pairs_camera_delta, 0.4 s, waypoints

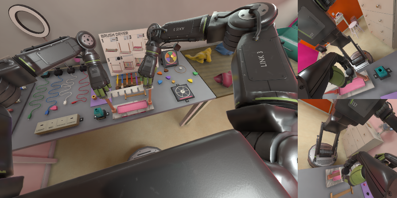R 7 -85 533, 1 55 83, -38 77 -51, 23, tips 15 28 124, 24 65 125, 6 66 125, -10 42 58, -22 41 53. L -227 -29 496, 2 56 83, -34 -78 53, 24, tips 15 -27 124, 24 -66 126, 7 -65 125, -10 -42 58, -21 -40 53. Base. Head -16 56. Camera 624, 0 -55 -83

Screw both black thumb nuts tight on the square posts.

R: position x=-1 y=-1 z=-2 rotation rx=-0.1 ry=-20.1 rz=-30.0 grip=+11 thumb thumb_x=+0 thumb_y=-5 thumb_z=+0 index index_x=+0 index_y=+6 index_z=+0 middle middle_x=+0 middle_y=+6 middle_z=+0 ring ring_x=+0 ring_y=-3 ring_z=+6 little little_x=+1 little_y=-2 little_z=+5 | L: position x=-2 y=-3 z=-1 rotation rx=+0.1 ry=-20.5 rz=-29.8 grip=+11 thumb thumb_x=+0 thumb_y=+6 thumb_z=+0 index index_x=+0 index_y=-6 index_z=+0 middle middle_x=+0 middle_y=-6 middle_z=-1 ring ring_x=+0 ring_y=+3 ring_z=+4 little little_x=+1 little_y=+2 little_z=+5 | base forward=+0 left=+0 turn_left=+0.0
